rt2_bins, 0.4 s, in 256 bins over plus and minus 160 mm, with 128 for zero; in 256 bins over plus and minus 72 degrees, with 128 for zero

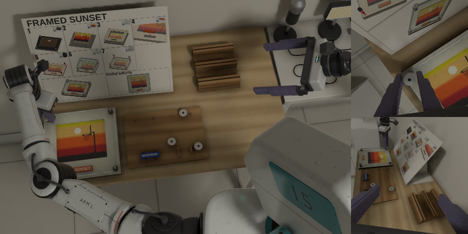R 531 -1 1066, 19 82 -54, 98 -22 0, 128. L 452 643 845, 0 0 -100, -26 -97 0, 32. Base. Camera -64 210 2131, 38 2 -92, 5 -100 0

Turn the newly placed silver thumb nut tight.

0 128 128 128 128 128 128 1 128 128 128 128 128 209 192 128 128 128
